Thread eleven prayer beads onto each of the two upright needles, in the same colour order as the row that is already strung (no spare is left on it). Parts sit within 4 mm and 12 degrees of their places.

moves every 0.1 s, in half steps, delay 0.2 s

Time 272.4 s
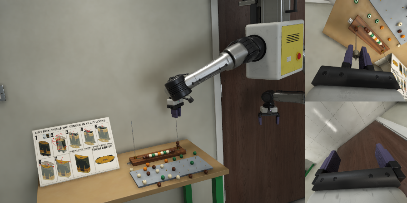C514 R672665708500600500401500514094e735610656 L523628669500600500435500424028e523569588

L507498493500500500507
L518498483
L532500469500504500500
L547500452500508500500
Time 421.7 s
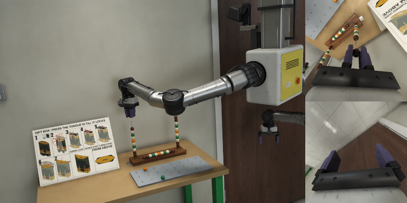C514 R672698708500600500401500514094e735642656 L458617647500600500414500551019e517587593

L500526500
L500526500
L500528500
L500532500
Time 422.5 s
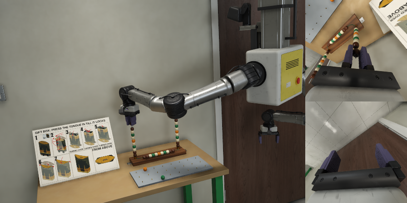C514 R672698708500600500401500514094e735642656 L458628647500600500414500551019e518591593

L500500500
L500500500500500500510
L500500500500500500508
hold
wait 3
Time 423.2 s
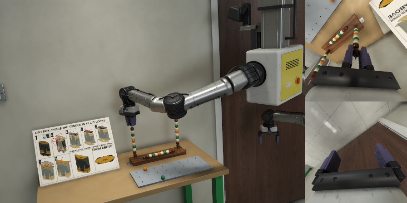C514 R672698708500600500401500514094e735642656 L458628647500600500414500551026e518591593

L500500498500500500533
L492500487
L484498472
L474494451
L474490433
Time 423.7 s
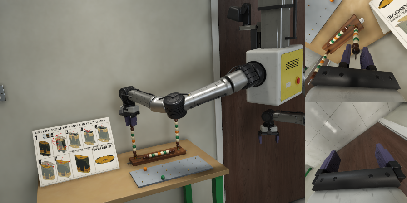C514 R672698708500600500401500514094e735642656 L457628646500600500414500551027e518591592

L504478420
L540468417e525468397
L560466426
L559468438
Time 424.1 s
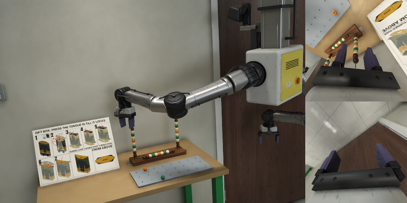C514 R672698708499600500401500514094e735642656 L456625632500600500414500551055e521586579

L546476459
L530484473
L516492487
hold
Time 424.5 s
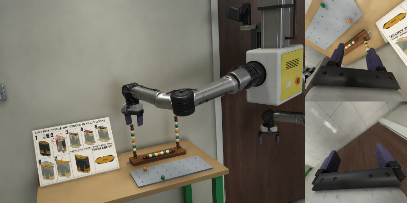C514 R672698708500600500401500514094e735642656 L467619620500600500414500551060e527579564

hold
hold
hold
hold
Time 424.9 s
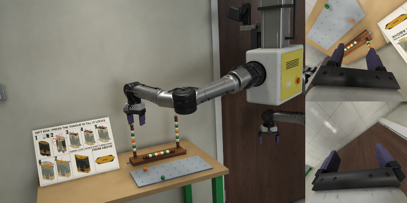C514 R672698708500600500401500514094e735642656 L468618619500600500414500551060e527578563

hold
hold
hold
hold
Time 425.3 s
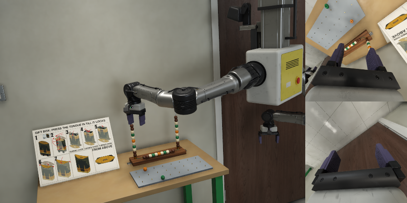C514 R672698708500600500401500514094e735642656 L468618619500600500414500551060e527578563

hold
hold
hold
hold
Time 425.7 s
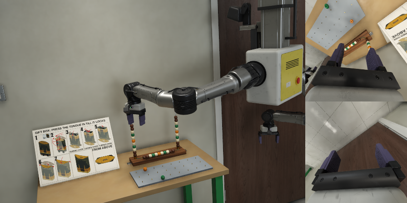C514 R672698708500600500401500514094e735642656 L468618619500600500414500551060e527578563

done
